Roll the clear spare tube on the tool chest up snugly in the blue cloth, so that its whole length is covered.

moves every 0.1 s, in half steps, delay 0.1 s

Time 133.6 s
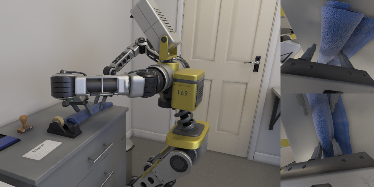C516 R440602521474591467411491545032e502516582 L430602498530590532411515543071e437542415

R504500498469500439500 L496498500529500561500
R505494497465500430500 L496494502533500569492e543496431
R507492497467498436500 L498490501532500562500
R505492497473498444500 L499490503528502555494
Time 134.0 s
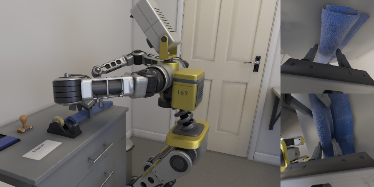C516 R441601521515583446418541540031e496535583 L429601498489585551416465541060e444542401

R504492498477500451500 L499492503523502549500
R502492499481500460500 L496490502520500542474
R502494499488500475500 L498492501512500525500
L497496499505500511500
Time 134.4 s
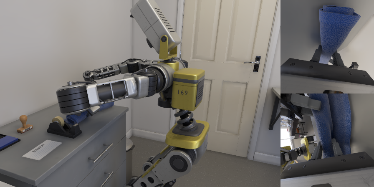C516 R441599521540563434437572531032e489548572 L429600499464568564433433533033e451546393

L496498502502500504492
R501500502501500502525 L498500501500500500500
R499502503505500511500 L498502501495500489500
R499504503512500525528 L497506499486498476504
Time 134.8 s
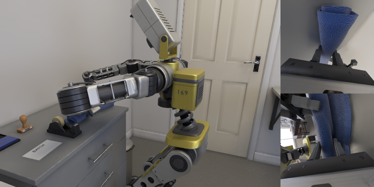C516 R441599520540563434438572531054e489549570 L429599499464567565434433533032e452547393

R497508504518500538500 L500508500479500461500
R497516504524500546500 L500510500478500453500
R496514502527500553503 L502508499474500446500
R496512502533500566500e539418537 L505510497467500434500e457500558
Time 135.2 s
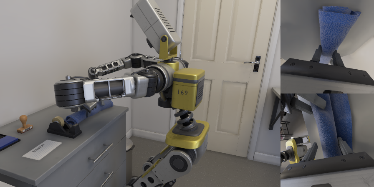C516 R441601521518581445420544540070e494541580 L428601499486584553417461540033e447543398

R495508503537500573500 L508508498463500427500e455508572
R498500501530500563500 L508502498469500435500
R499494498524498551500 L506498499475500448500
R496494495521498545500e508392428 L506498499478498453500
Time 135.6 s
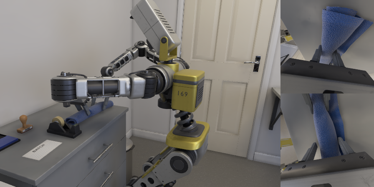C516 R440602521474591466411491544070e501522584 L429602498530590532411514544033e438543412

R496494497519500540490e505388389 L504496498481500460500
R500494500513500527500 L502496499486500471500
R504500500509500518500 L502498499490500478500
R503500501508500516500 L502498499491500482500
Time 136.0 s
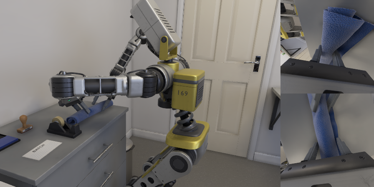C516 R440601521452585477416463540060e503501565 L430601498553582521419542540033e434544423

R497496499507500519500 L503498501491500482500
R496494500509500520500e494542552 L500498500491500482500
R496496502509500520500 L500496500491500482500
R496496502510500522494e493542532 L502496499490500478500
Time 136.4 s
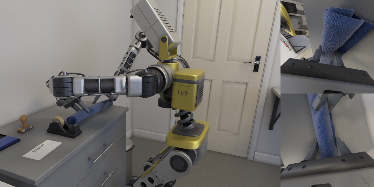C516 R440600521441579483422450537060e502507574 L430600498564575516425556536033e432546428

R498494501514500529500 L502496499485500472500
R498494501514500529474 L500494500485500472500
R497496499509500518500 L500494500491500482500
hold
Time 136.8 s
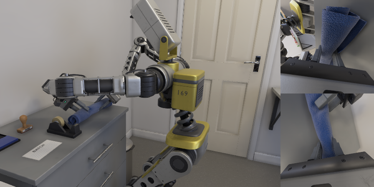C516 R440599522427567489433433532034e500515579 L430599498577563509437572529033e431549436

R499498498
R498500501498500496492 L503500501504502505523
R498504501492500484500e508500512 L500502500510502517500
R500506500486502471500 L497504499514500529518
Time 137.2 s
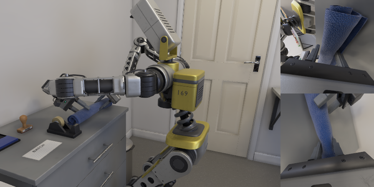C516 R440599521428568489432434532033e500516579 L430599498576564510436571531056e431549437

R502506499482500467500 L498506501515500533500
R502506499482500467500 L500510500515500533500
R502506499485500467500e505472482 L498510501515500533500
R502504499485500467500e503498501 L498508501516500534500
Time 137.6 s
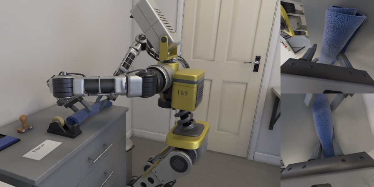C516 R440601521446582480419457540033e503511578 L430600498558579518422549538068e432546427

R499504498481500465500e498540534 L498506501520500537500
R501506497479500459500e495580555 L498506501521500539500
R505506497479500457500e491596551 L498504501520500542500
R506506499478498453500 L497504499521500545500
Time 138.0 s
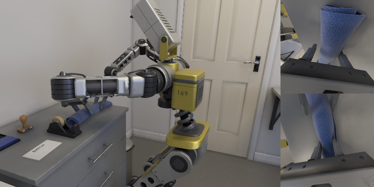C516 R440602521471590468411487544033e502519584 L430602498534589530412519543068e436544416

R504502500472500440500 L496500500528500560500
R505498497465500430500 L496496500533500571492
R506494495466498432500 L496490502533500566500
R506492495469498439504 L499490503530502559494
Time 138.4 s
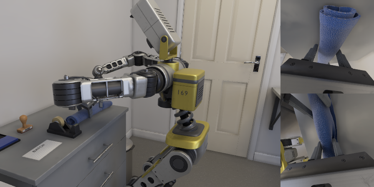C516 R441601521512584447417537541033e497538585 L429602498492586550415468541060e444544402

R505492496475500448500 L499490503525502552500
R504492498479500457500 L498490501521500543490
R502494499487500473500 L498492501514500529475
R502498499495498489500
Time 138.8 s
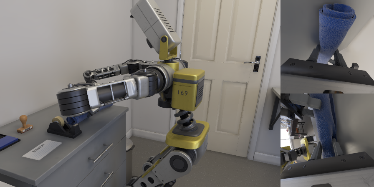C516 R441599521539564433437571531034e490550573 L429600499465568564432434533034e451548393

L496498502502500504500
hold
L497500499500500500493
hold
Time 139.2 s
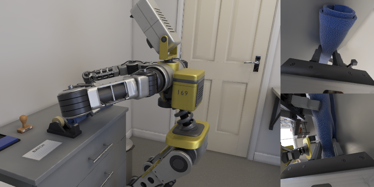C516 R441599521540562433438573530034e489552571 L429599499463566565435432532034e452549392

hold
hold
R499498503500500500524 L496502502497498495500
R495492509502500504529 L496502502494498487500
R489474523504500509500 L497506499488498475500
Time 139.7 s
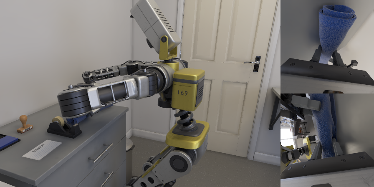C516 R441599521540563433438573531039e489551571 L429599499464568564433433533034e451548393

R481456535507500514507 L502508499481500460500
R478436546510498522500 L502508499477500451500
R480422551513498527512 L504508500474500446500
R490412545515500533500 L506508499475500448500e468476549
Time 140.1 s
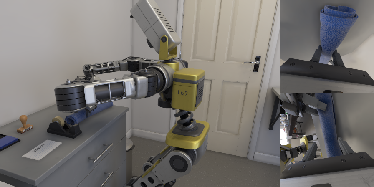C516 R438590528533570437431564534070e490544574 L428601499484582554418458539034e447545398

R500412538518500533509 L506506499479500455500
R508428525514500529500e541432540 L504504500484500466500
R509450514510500522500 L504506500489500476500
R505474506505500511500 L502504499495500489500
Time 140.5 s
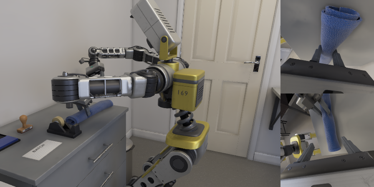C516 R437572536515583446418541540091e499528584 L429602499513591540410494543033e440542407

L502504499
R500500500500500500500 L502504499499500498500
hold
hold
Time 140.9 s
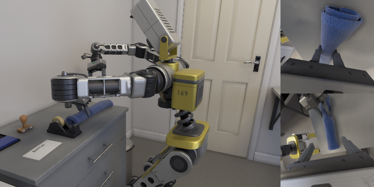C516 R438568537510585448416536541091e501525586 L429602499518591538410499543033e440542409

hold
L504506498500500500535
L505506497499502498536
L501494493
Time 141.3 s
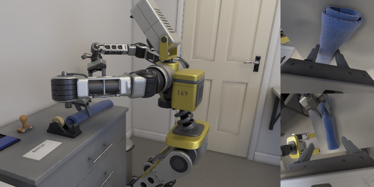C516 R438568537510585448416536541091e501525586 L430602498518591538410500544066e440542409

L495474489500500500505
L490448478
L485426469500500500508
L482408462
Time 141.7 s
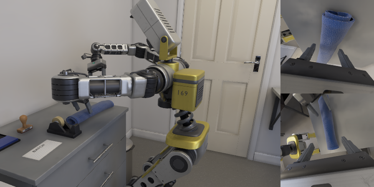C516 R438568537511585448416536541091e501525586 L428594495519591538410500544082e441541407

L480402458500500500508
L482410462
L485426469e511476490
L488446479
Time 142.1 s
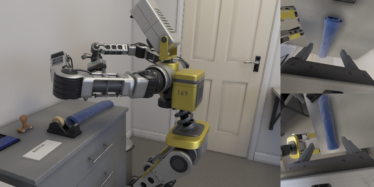C516 R438568537511585448416536541091e501525586 L424574486519590538410500544090e445537402

R500500500 L491466486
L497486493
L499496498
hold
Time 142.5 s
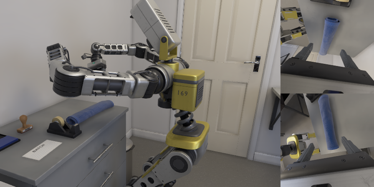C516 R438568537510585448416536541091e501525586 L423568484519591538410500544090e446534401

hold
hold
hold
hold
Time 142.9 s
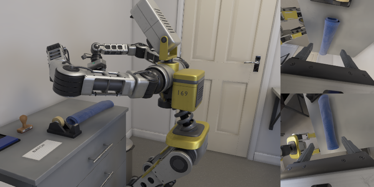C516 R438568537511585448416536541091e501525586 L423568484519591538410500544090e446534401

hold
hold
hold
hold
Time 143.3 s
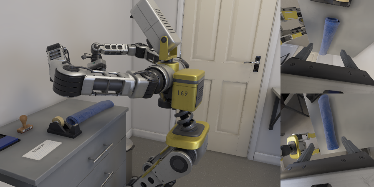C516 R438568537511585448416536541091e501525586 L423568484519591538410500544090e446534401

done
